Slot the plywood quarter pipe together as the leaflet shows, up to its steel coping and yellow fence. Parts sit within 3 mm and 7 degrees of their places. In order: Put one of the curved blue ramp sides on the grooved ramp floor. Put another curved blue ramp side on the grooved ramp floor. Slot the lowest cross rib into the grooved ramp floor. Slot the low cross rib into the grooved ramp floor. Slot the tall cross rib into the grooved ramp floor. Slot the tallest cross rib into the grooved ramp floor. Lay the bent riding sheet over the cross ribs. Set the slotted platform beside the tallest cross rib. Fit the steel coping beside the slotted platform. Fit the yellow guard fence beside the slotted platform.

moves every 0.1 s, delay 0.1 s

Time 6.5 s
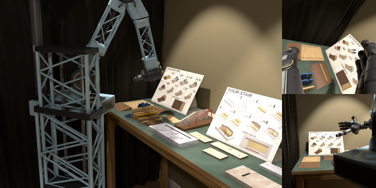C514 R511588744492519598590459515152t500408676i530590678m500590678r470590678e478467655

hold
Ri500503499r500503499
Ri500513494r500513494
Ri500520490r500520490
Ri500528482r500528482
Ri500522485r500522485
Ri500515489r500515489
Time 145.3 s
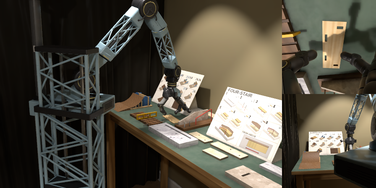C514 R549650730500600500594500535057t500458665i530622659m500539667r470622659e503486681

hold
hold
R502502499
R505505497
R508509496501499499500
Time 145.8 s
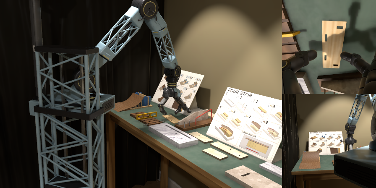C514 R550651730500600500593500535057t500458665i530622659m500539667r470622659e503486681

R509512495
R507513496
R504512498
R501509500
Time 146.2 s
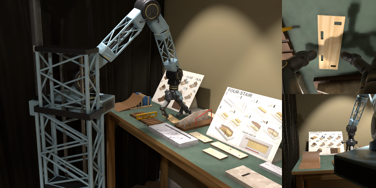C514 R553655728501600501593499536057t500458665i530622659m500539667r470622659e506489681

R500505501t500502497m500498497r500502498
R500504501t500502499i500502498m500497499
R500504500t500505498i500499500m500492498r500499500
R499504500t500502496i500502498m500498496r500503497
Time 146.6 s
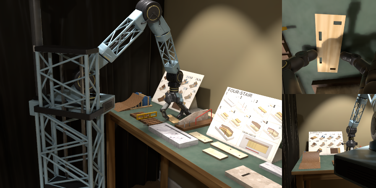C514 R553658728501600501593499536054t500460664i530622659m500537665r470622660e508491683

R500503500t500504498m500497499r500503497
Rt500502501i500503497m500496499r500503497
R500502500t500502501i500501499m500495499r500502499
Rr500501499
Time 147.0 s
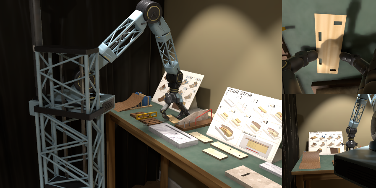C514 R553659728501600501593499536051t500461662i530620661m500536664r470619662e508492683

R500502500i500502499
Rr500499500
R499501500t500504500r500497502
Ri500499500m500497500r500496503
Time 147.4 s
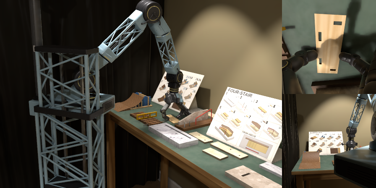C514 R553659728501600501593499536051t500460663i530619662m500535663r470620661e508492683

R500500500i500497502
R500500500
R500500500
Rt500503498i500498501m500496498
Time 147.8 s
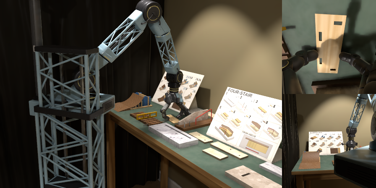C514 R553658728501600501593499536049t500462663i530617663m500535664r470616664e508491683

R500499500
R500498500
R500496500i500499501m500494497r500499501
R499494500t500504498i500498502m500493497r500498502
R499492500t500505498i500497502m500492497r500497502
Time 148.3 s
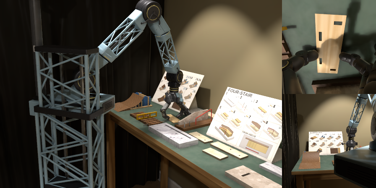C514 R553658728501600501593499536050t500462662i530615664m500535663r470615664e508491682

R500492500i500496503r500497502
R500491500t500506498m500491497
R500493500t500507498i500497502m500490496r500496502
Rt500508497i500497502m500489495r500496503
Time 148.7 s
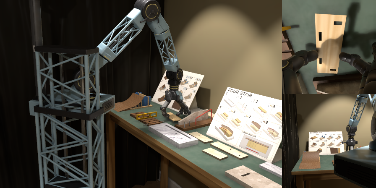C514 R553654728501600501593499536050t500462661i530611667m500535662r470612667e506489681

Ri500496502m500488495r500496503
Rt500509497i500496502m500487495r500496502
hold
R500497500500502500500t500510496i500497502m500486494r500497501
